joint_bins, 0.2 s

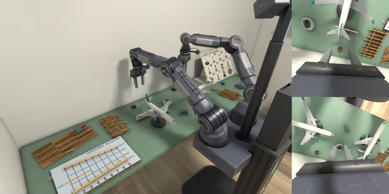R joints -7 46 50 66 -41 100 -153, 475 -9 309, -10 1 -100, -43 90 6, 23. L joints -5 54 -15 36 -7 96 7, 625 268 229, -11 -2 -99, -20 98 0, 55. Torso joints 512. Base. Camera -348 883 848, 70 -48 -53, -57 -82 -1

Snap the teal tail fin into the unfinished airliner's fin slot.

128 128 128 128 128 128 128 53 128 128 128 128 128 128 128 126 128 129 178 129
